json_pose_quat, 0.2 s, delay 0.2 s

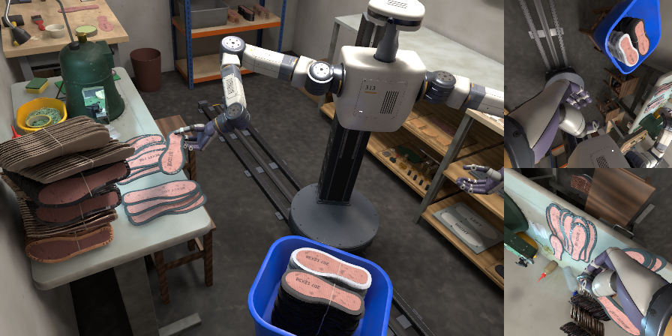R 320 -712 916, 23 -97 11, -10 -13 -99, 0, tips 15 38 124, 21 54 125, 4 50 125, -12 47 122, -28 49 109. L 433 232 922, -42 -91 -5, -19 3 98, 40, tips 15 -19 124, 21 -74 126, 4 -74 126, -12 -75 122, -28 -77 109. Base. Camera 1386 -457 1706, -76 1 -65, -4 100 6
{"right": {"position": [0.320, -0.712, 0.916], "rotation": [0.038, -0.121, 0.658, -0.743], "gripper": 0.000, "thumb": [0.015, 0.038, 0.124], "index": [0.021, 0.054, 0.125], "middle": [0.004, 0.050, 0.125], "ring": [-0.012, 0.047, 0.122], "little": [-0.028, 0.049, 0.109]}, "left": {"position": [0.433, 0.232, 0.922], "rotation": [0.684, 0.690, -0.221, -0.083], "gripper": 0.040, "thumb": [0.015, -0.019, 0.124], "index": [0.021, -0.074, 0.126], "middle": [0.004, -0.074, 0.126], "ring": [-0.012, -0.075, 0.122], "little": [-0.028, -0.077, 0.109]}, "base": [0.000, 0.000, 0.000]}

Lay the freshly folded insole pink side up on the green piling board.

{"right": {"position": [0.365, -0.661, 0.909], "rotation": [0.193, -0.269, 0.627, -0.705], "thumb": [0.013, 0.050, 0.120], "index": [0.021, 0.049, 0.123], "middle": [0.004, 0.046, 0.123], "ring": [-0.012, 0.044, 0.120]}, "left": {"thumb": [0.015, -0.020, 0.124], "index": [0.021, -0.075, 0.125]}}
